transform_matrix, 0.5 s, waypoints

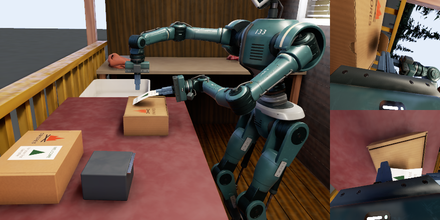R 587 -186 147, 1 1 -100, -97 24 -1, 0. L 510 -94 143, 96 -24 -17, 17 -3 99, 0. Base. Camera 833 1062 476, -28 -90 -33, -96 29 1
right matrix: -0.242 -0.970 0.011 0.587 -0.970 0.242 0.005 -0.186 -0.008 -0.009 -1.000 0.147; gripper: 0.000
left matrix: 0.239 0.168 0.956 0.510 0.971 -0.034 -0.237 -0.094 -0.007 0.985 -0.171 0.143; gripper: 0.000
base: 0.000 0.000 0.000

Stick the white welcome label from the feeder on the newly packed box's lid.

right matrix: -0.241 -0.970 0.011 0.602 -0.970 0.241 0.005 -0.122 -0.008 -0.010 -1.000 0.124
left matrix: 0.239 0.168 0.956 0.501 0.971 -0.035 -0.237 -0.091 -0.006 0.985 -0.171 0.112
